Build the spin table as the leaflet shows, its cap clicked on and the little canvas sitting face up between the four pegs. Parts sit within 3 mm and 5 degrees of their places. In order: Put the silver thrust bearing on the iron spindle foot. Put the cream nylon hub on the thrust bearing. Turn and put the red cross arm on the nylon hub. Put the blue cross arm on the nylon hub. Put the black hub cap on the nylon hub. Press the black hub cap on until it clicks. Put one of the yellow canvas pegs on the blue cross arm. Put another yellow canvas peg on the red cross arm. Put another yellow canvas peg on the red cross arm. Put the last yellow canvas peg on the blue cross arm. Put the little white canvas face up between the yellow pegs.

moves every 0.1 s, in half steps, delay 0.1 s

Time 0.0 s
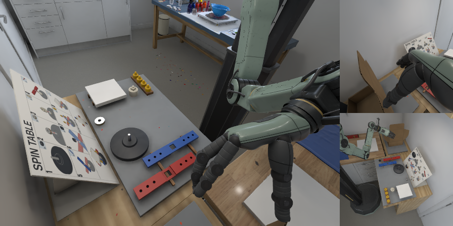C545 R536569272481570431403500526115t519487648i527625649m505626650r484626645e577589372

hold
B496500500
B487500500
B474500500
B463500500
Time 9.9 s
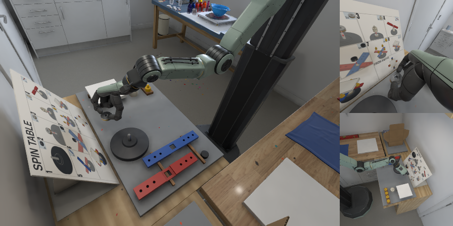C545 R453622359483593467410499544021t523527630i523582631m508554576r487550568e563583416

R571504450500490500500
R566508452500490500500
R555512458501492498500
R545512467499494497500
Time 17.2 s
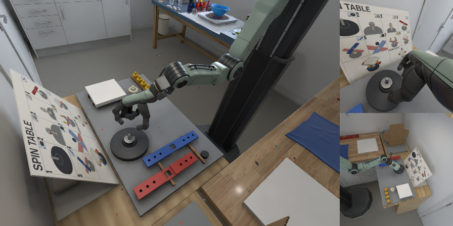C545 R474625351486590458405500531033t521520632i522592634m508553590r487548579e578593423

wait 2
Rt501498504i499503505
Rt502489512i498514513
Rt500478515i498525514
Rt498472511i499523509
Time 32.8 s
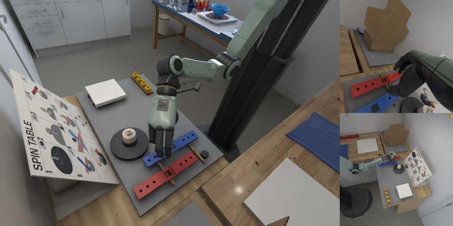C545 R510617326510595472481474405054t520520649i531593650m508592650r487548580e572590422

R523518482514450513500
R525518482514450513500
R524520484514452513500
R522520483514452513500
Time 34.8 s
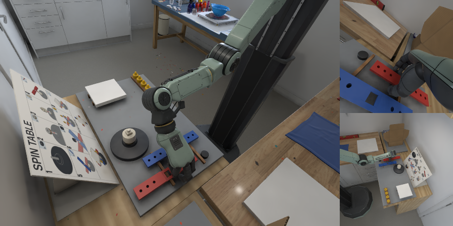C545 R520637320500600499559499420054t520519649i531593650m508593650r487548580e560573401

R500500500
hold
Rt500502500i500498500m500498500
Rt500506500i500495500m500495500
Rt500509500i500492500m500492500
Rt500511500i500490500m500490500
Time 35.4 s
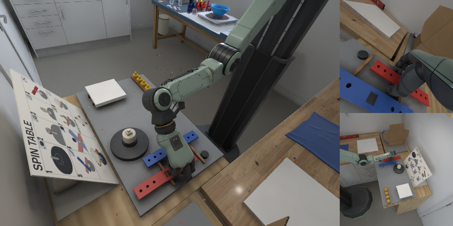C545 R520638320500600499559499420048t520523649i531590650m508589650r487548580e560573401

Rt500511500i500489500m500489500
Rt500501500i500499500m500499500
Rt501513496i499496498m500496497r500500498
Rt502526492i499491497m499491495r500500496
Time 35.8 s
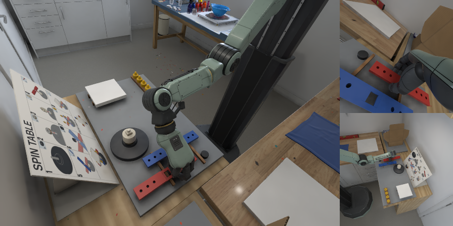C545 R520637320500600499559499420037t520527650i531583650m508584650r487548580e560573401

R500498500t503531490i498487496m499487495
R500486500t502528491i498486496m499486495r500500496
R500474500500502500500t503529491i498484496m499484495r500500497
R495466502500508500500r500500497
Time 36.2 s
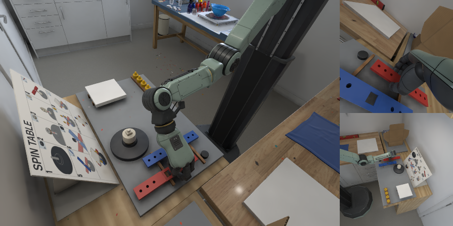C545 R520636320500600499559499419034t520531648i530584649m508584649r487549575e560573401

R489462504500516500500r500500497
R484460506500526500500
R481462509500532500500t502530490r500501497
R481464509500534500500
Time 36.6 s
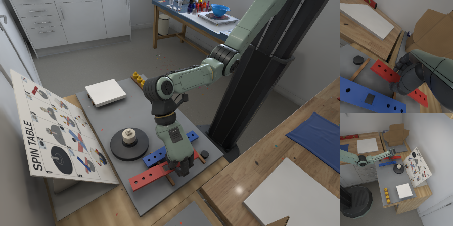C545 R518627321500600499546499411034t520530648i530583649m507583650r487549572e562577405

R479462508500534500500r500501497
R479464508500536500500
R479464508500536500500r500501498
R479464508500534500500
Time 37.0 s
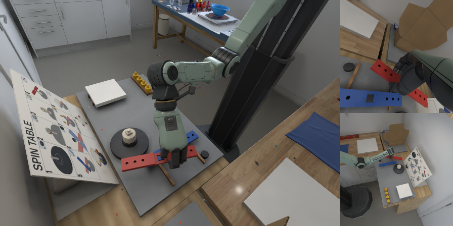C545 R513620323500600499523499403034t520531648i530584650m507583650r487550569e564580408

R476464509500534500500i499484496r500502499
R474472510502536501500
R471480512502536501500
R466488514500534500500
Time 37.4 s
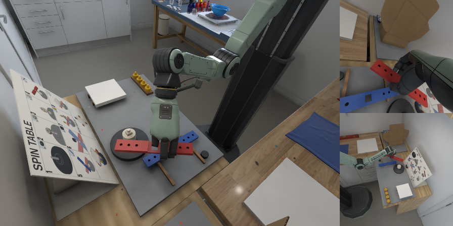C545 R508613325500600499496499400034t520531648i530583650m507583650r487552567e565582410

R461496516499534502500
R461498516501536503500
R461498516502536501500
R461500516500534500500
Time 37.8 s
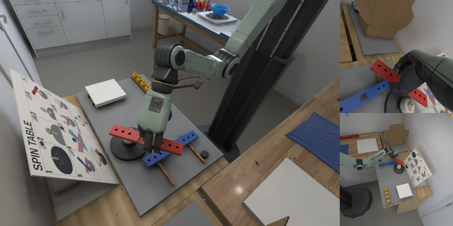C545 R500611328500600499468500405034t520531648i530583650m507583650r487552567e566583412

R461502516499534502500
R460504518501536503500
R460504518501536503500
R463506515502534501500
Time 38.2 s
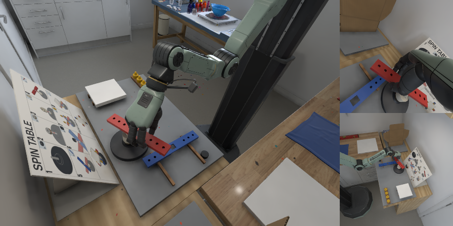C545 R491612332500600499444500417034t520531648i530583650m507583650r487552567e566583412

R466508514502532501500t501530490
R471508512499526502500
R476506509499522502500
R483502508502516501500
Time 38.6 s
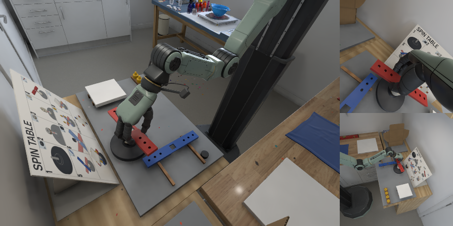C545 R483614335500600499425500433034t519531648i530583650m507584650r487552567e565582412

R489500504502510501500
hold
R500500500
hold
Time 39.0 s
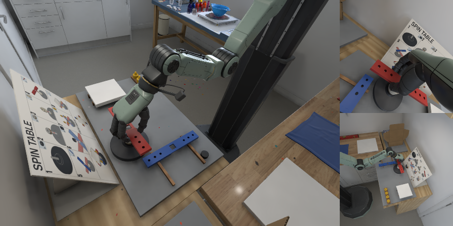C545 R480614336500600500420500440034t519531648i530583650m507584650r487552567e564582411

hold
R503506508486500507500
R505510513476502511500
R505510513482502507500
R502508505489500504500
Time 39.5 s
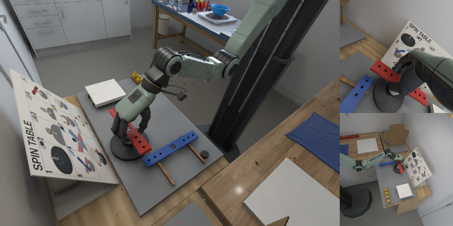C545 R481616337495599489420490441034t519531648i530583650m507584650r487552567e569587417

R499512502
R498510499
R501506498
R502504501
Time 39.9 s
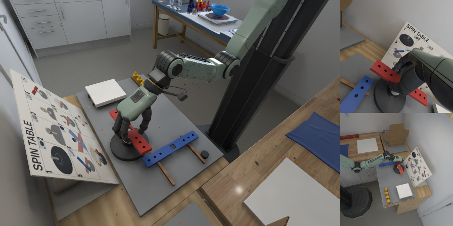C545 R480618337494599486420487442034t519531648i530583650m507584650r487552567e570588418

R501502498
R498502495
R497502492
R499502493
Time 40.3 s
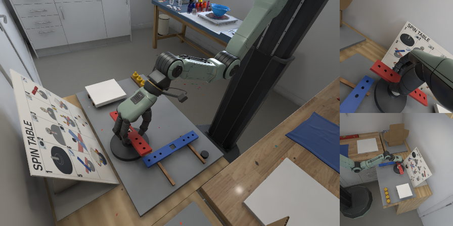C545 R480619337494599486420487442034t519530648i530583650m507583650r487552567e570588418

R500504496503500499500
R500506496508500497500
R499510497512500497500
R501514498514500497500
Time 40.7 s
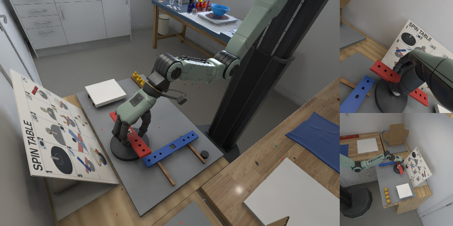C545 R480620336496599490419491441034t519530648i530583650m507583650r487552567e569586416

R501510498512500497500
R500506500510500498500
hold
hold
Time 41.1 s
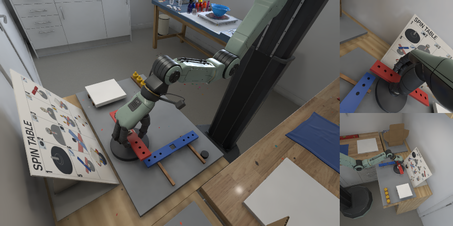C545 R480622336498600498419497441034t519530648i530583650m507583650r487552567e567584413

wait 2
Rt501515496i499492498m500492497
Rt499500500i500499500m500499500
Rt500499500i500501500m500501500
hold
Rt500501500i500501500m500501500
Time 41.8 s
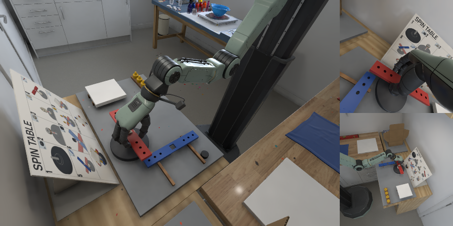C545 R480622336498600499419497441038t519528649i531585650m508585650r487552567e567584413

Rt500500499i500501500m500501500
Rt500496500i500505500m500505500r500500501
Rt501490500i500509500m500509500r500498505
Rt501491500m500507500r500499506
Rt501495500i500503500m500503500r500499506
Rr500499506
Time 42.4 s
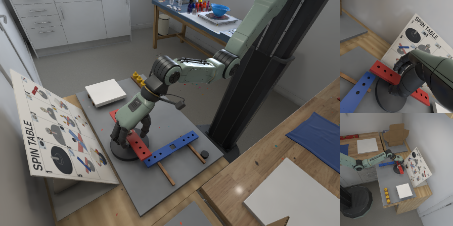C545 R480622336498600499419497441055t519519648i531593650m508593650r487551572e567584413

Rt500501500r500498505
R502490501r500498505
R502474501501498498500
R512466503501488498500
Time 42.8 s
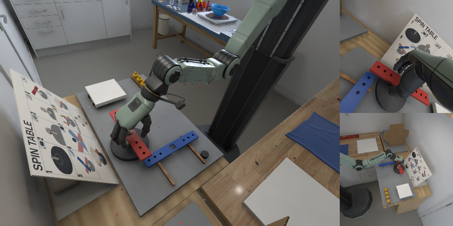C545 R480621336498600499419497441055t520519648i531593650m508593650r487549578e567584413

R527470507500474500500
R543480512500462500500
R553486514500452500500
R559492514501448498500
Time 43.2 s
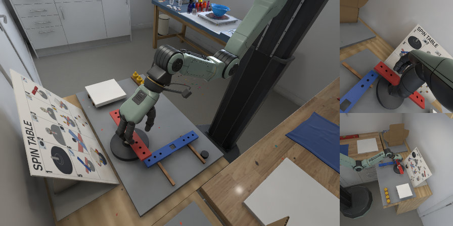C545 R488615338498600498435497424054t520520648i531593650m508593650r487548580e569587417

R559494514501448498500
R559498514501446498500
R559500514501446498500
R558502516502446496500
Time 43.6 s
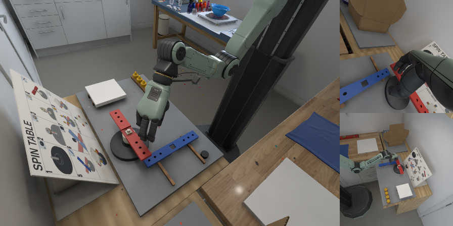C545 R501613341498600498471498404054t520520648i531593650m508593650r487548580e570589421

R558504516502446496500
R557512514501446498500
R552522511501446498500
R547532512501448498500
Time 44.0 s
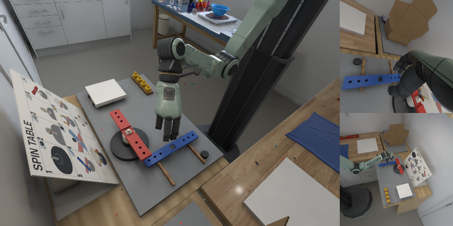C545 R513615345498600498512498401054t520520648i531593650m508593650r487548580e571589422

R544538510501448498500
R538540508502452496500
R530532506501460498500
R524524506501470498500
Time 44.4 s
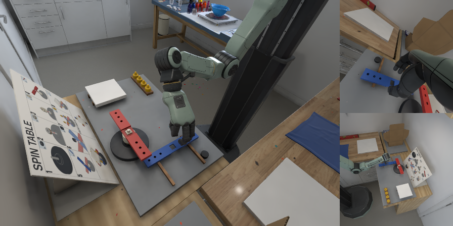C545 R522623347500600498547499412054t520520648i531593650m508593650r487548580e570589421

R517518505503480499500
R512510503501488498500
R504504502500494500500
hold
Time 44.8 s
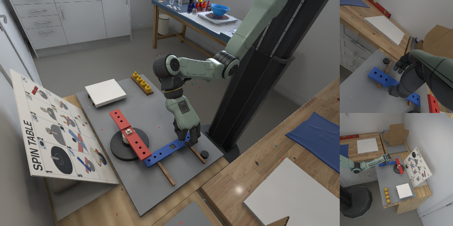C545 R526626347500600499559499419054t520520648i531593650m508593650r487548580e570589420

R500500500
hold
R502510501
R502530501501502498500
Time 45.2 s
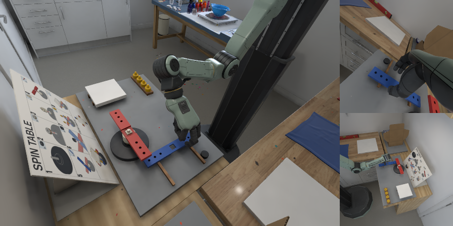C545 R526627348500600499560499420054t520520648i531593650m508593650r487548580e571589420

R500542500
R500540500
R500532500
R500522500
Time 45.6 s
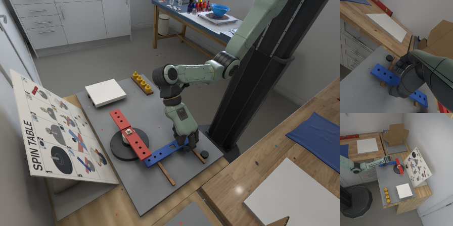C545 R526636348501600500559499419054t520520648i531593650m508593650r487548580e571589421

R500512500
hold
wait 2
Rt500503500i500497500m500496500
Rt500506500i500493500m500493500
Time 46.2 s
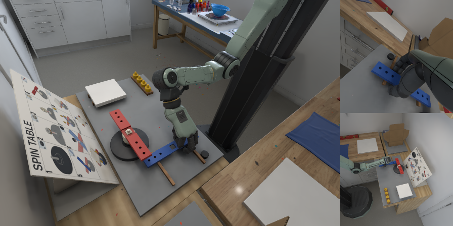C545 R526638348501600499559499419054t520520648i531593650m508593650r487548580e572590421

Rt500510500i500490500m500490500
Rt500511500i500489500m501489500
Rt500510500i500489500m501489500
Rt500502500i500498500m500498499
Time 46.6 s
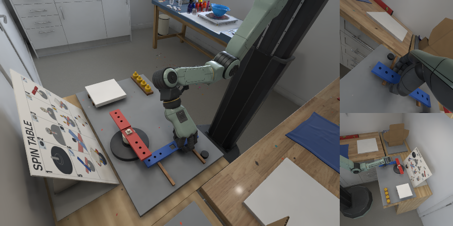C545 R526638348501600499559499419036t520527649i531583650m508583651r487548580e572590421

Rt501515496i499494498m499494496r500501497
Rt503528491i498490496m499489494r500500496
R500494500t503531490i498487495m499486494
R500480500t503531491i498484496m499484495r500500497
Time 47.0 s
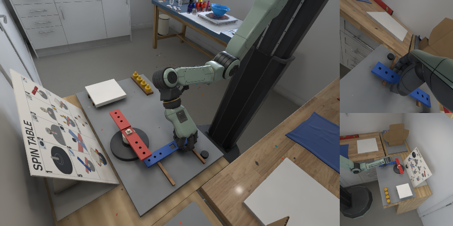C545 R526638348501600499559499419034t520529648i530583650m508583650r487548577e572590421

R507466505r500500497
R519454512r500500497
R530442522m500484494r500500497
R539432530r500501497
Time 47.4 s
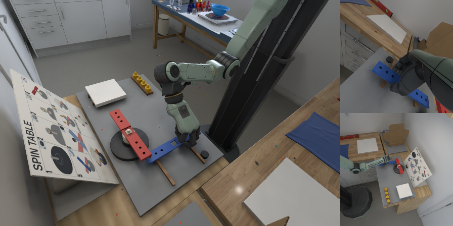C545 R529629349500600499559499419034t520529648i530582650m508582650r487548573e574591423

R514434523
R463444506r500501497
R420454489
R403466482
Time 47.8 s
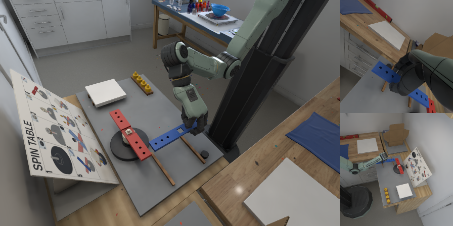C545 R527615353500600499559499419034t520529648i530582650m508582650r487550570e567587420

R400476485r500502498
R401482492
R404488500
R410496503
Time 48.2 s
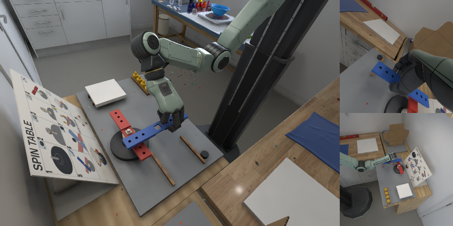C545 R507611350502600500559499419034t520529648i530582650m508582650r487551568e554577416

R416506503500500504500
R432516501
R450518500
R465512500
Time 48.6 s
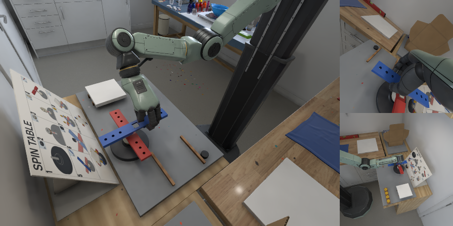C545 R489612351501600500559499420034t520529648i530582650m508582650r487552567e541564413

R478506501
R491504501499500502500
hold
hold
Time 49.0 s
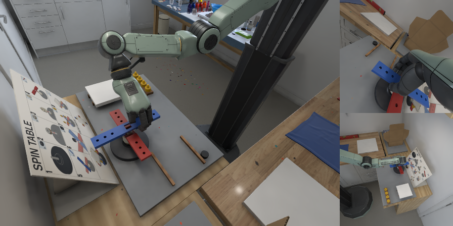C545 R483615351501600500559500420034t520529648i530582650m508582650r487552567e537558412

hold
R499506497509498504500
R498514495519498506500
R499514493517500505500
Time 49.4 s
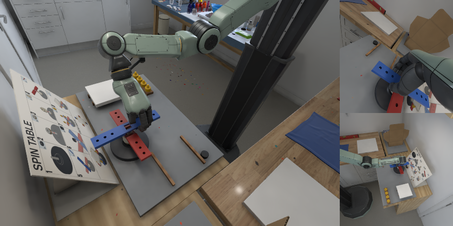C545 R483615351499600503560503420034t520529648i530582650m508582650r487552567e537557411

R500510496509500504500
R500508500504500502500
R500508500
R500506500
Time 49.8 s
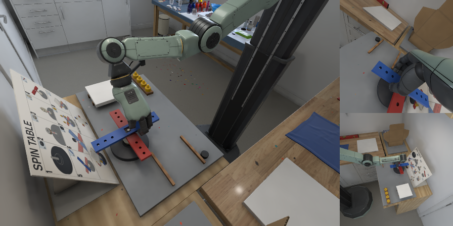C545 R483619350497599512560511421034t520529648i530582650m508582650r487552567e536554408

R502504501
R503504497
R505504498
R507502499
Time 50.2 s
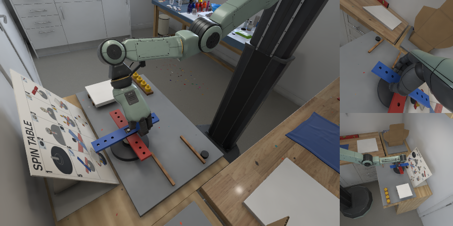C545 R483620350497599512560511421034t520529648i530582650m508582650r487552567e537555408

R507502499
R504506500496500498500
R501508503492500499500
R498508504488500497500
